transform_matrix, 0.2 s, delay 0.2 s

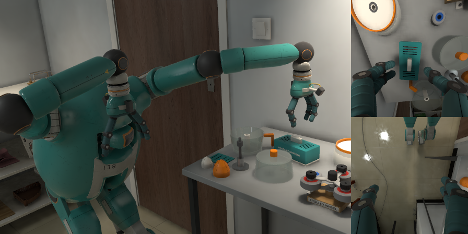R 353 -117 209, 0 0 -100, 0 100 0, 126, tips 0 -75 146, 12 74 147, -12 74 147. L 605 452 149, 0 3 -100, -23 -97 -2, 59, tips 0 39 146, 12 -38 146, -12 -37 146. Base. Camera 1214 -751 643, -68 66 -33, 72 69 -8
right matrix: -1.000 0.000 0.000 0.353 0.000 1.000 0.000 -0.117 0.000 0.000 -1.000 0.209; gripper: 0.126; thumb: 0.000 -0.075 0.146; index: 0.012 0.074 0.147; middle: -0.012 0.074 0.147
left matrix: 0.972 -0.234 -0.002 0.605 -0.234 -0.972 0.026 0.452 -0.008 -0.024 -1.000 0.149; gripper: 0.059; thumb: 0.000 0.039 0.146; index: 0.012 -0.038 0.146; middle: -0.012 -0.037 0.146
base: 0.000 0.000 0.000

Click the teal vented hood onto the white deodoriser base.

right matrix: -1.000 0.000 0.000 0.354 0.000 1.000 0.000 -0.117 0.000 0.000 -1.000 0.209
left matrix: 0.972 -0.234 -0.002 0.610 -0.234 -0.972 0.025 0.451 -0.008 -0.024 -1.000 0.157; thumb: 0.000 0.039 0.145; middle: -0.012 -0.038 0.146
